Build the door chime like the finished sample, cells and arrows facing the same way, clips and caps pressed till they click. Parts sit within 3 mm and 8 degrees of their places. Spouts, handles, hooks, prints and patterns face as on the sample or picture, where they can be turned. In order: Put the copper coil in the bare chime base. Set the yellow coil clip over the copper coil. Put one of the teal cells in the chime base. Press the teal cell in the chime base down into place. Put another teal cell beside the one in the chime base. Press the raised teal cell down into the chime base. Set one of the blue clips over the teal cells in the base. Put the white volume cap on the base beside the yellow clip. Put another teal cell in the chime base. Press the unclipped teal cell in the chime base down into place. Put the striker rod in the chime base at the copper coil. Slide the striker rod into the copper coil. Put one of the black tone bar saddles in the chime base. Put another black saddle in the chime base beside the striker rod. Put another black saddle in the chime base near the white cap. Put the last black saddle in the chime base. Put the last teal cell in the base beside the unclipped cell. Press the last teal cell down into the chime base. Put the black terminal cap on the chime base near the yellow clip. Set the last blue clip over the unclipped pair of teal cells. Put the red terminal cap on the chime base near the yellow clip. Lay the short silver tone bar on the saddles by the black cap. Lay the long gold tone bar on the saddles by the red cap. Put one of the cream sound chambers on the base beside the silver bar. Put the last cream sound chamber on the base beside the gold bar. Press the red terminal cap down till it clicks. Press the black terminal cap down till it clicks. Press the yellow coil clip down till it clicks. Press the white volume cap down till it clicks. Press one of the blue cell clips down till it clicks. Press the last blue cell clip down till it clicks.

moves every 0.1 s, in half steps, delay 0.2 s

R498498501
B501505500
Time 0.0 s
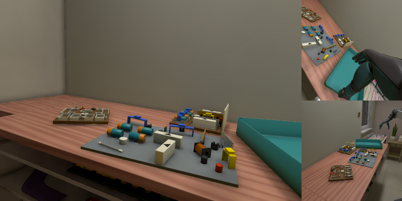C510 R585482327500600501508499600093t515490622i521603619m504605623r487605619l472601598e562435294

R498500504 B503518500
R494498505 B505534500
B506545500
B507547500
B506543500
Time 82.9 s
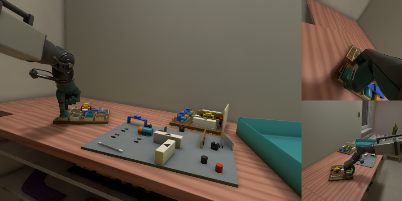C510 R422549436500600500482500598024t515515622i515576623m507532570r492529564l483531556e424492386

Rt500499500i501500500r500500499
Rt500498500i500501500r500500499
Rt500495500i500504500m500500501r500500501l500500501
R500500500t500496500i499507500m500501508r500501505l500500506
R500494500t500499500i500504500m500502509r500501506l500500509
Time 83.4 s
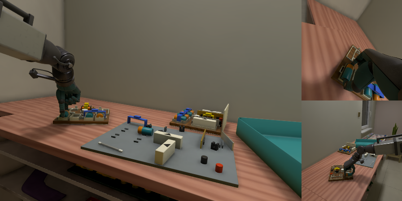C510 R422549436500600500482500598027t515513622i516579623m507532570r492529564l483531556e424492386

R501488502t500502500i500501500m500502509l500501510
R501482502m500503508r500501503l500501505
R500478500m499502507r500501503
R500482494r499501503l500501502
R502488490r499501503l500501502
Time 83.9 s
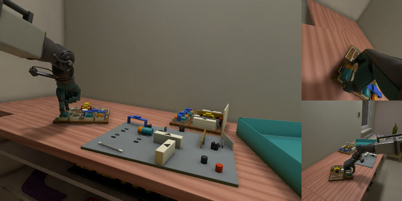C510 R422547436500600500482500598033t515511622i515584623m507534582r492530572l482532566e424490386

R505494478m500501501r499501503l500501502
R507500468
R507502465r500500502l501500501
R505504469
R503510482l501500501
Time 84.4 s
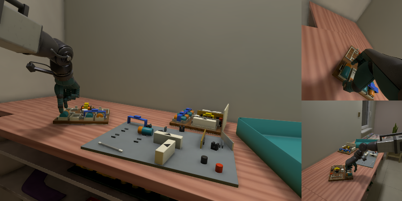C510 R422544432500600500482500598033t515512622i515584623m506536586r491531576l481533568e424487381

R501516492l500500501
R502518499l500500501
R501518502l500500501
R501522502
R501526502498500501500l500500501
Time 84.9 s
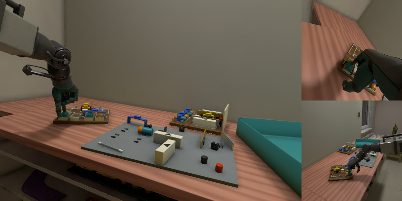C510 R423546426500600500483500598033t515512622i515584623m506536586r491531578l482532569e424489377

R501528502i500499500
R501530502
R501526504i500499500
R501520504
R503510503
